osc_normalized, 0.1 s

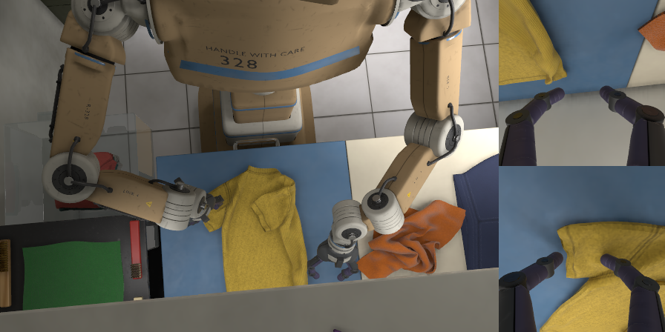R 374 -184 848, 12 7 -99, -51 86 0, 47, tips 0 -32 146, 0 31 147. L 555 118 915, 58 -9 -81, 16 99 0, 44, tips 0 31 146, 0 -30 147. Base. Camera 395 -70 1972, -12 1 -99, 8 100 0

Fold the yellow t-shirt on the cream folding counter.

[0.001, 0.001, -0.012, 0.000, 0.000, 0.000, 0.26, 0.000, 0.000, 0.000, 0.000, 0.000, 0.000, 0.000, 0.000, 0.000, 0.000, 0.000, 0.000, 0.30, 0.000, 0.000, 0.000, 0.000, 0.000, 0.000, 0.000, 0.000, 0.000]
